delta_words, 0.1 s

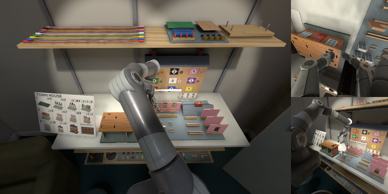R -27 712 635, -23 91 -33, 95 28 10, 22, tips 0 -27 176, 30 125 157, 0 18 178, -30 120 161. Base. Camera 890, 0 70 72, 100 0 0

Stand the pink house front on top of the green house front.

R right 12 down 1 away 8 tipnear 3 cw 8 close 9t500506499i500499501m500494498r500504496 B500500500
